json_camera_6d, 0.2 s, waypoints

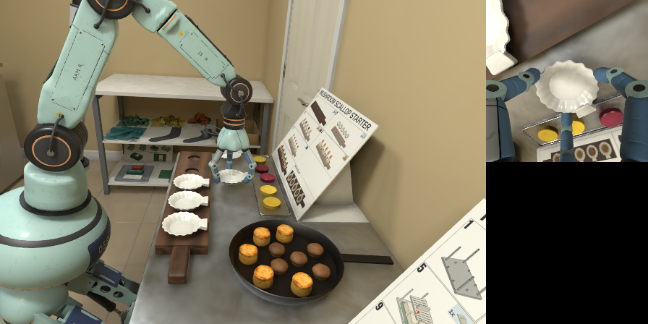R -35 38 933, -7 91 41, 79 -20 58, 81, tips 0 -48 147, 42 24 147, -42 24 147. Base. Camera 466, 7 -91 -42
{"arm": {"position": [-0.035, 0.038, 0.933], "rotation": [-0.607, -0.365, 0.705, 0.792, -0.204, 0.576], "gripper": 0.081, "thumb": [0.000, -0.048, 0.147], "index": [0.042, 0.024, 0.147], "middle": [-0.042, 0.024, 0.147]}, "base": [0.000, 0.000, 0.000]}

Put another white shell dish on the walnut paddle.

{"arm": {"position": [-0.052, 0.011, 0.926], "rotation": [-0.572, -0.372, 0.731, 0.818, -0.193, 0.542], "gripper": 0.065, "thumb": [0.000, -0.043, 0.147], "index": [0.036, 0.021, 0.146], "middle": [-0.036, 0.021, 0.146]}, "base": [0.000, 0.000, 0.000]}
